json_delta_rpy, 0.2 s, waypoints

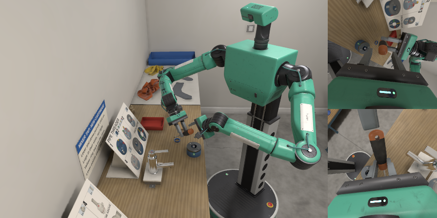R 521 -102 1069, 0 61 -80, 100 0 0, 26. L 519 -27 1130, 0 -76 -64, 0 -64 76, 58. Base. Camera 1274 736 1899, -51 -69 -51, -79 61 -4

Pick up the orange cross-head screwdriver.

{"right": {"position": {"x": -0.1, "y": 0.6, "z": 0.1}, "grip": 0.00}, "left": {"position": {"x": -1.1, "y": -20.9, "z": -16.1}, "rotation": {"roll": 0.1, "pitch": -0.4, "yaw": 0.0}, "grip": 0.47}}
